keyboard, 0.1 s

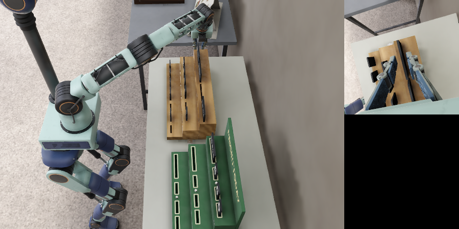R 125 1099 1294, -1 93 36, 100 0 1, 26. Base. Camera 1310, -1 79 61, 100 1 0

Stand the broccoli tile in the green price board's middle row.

> f10 x8
